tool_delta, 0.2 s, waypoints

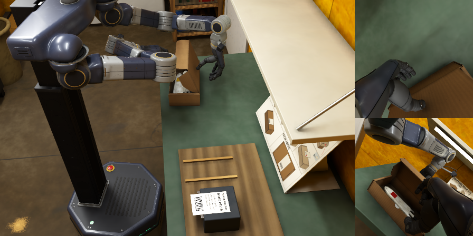R -120 880 1339, 36 92 13, 88 -38 29, 41, tips 15 8 117, 15 85 118, 6 43 74, -10 41 66, -21 39 60. L 79 940 1346, -70 71 2, -71 -70 2, 65, tips 15 -7 125, 21 -87 126, 4 -87 126, -12 -87 121, -28 -90 109. Base. Camera 1870, -3 67 74, 100 5 0

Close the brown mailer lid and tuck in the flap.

R498527470510499502501t500500499i500500500m500500500r500500499l500500500 L501504498500499501501t500500500i500500500m500500500r500500500l500500500 B500500500
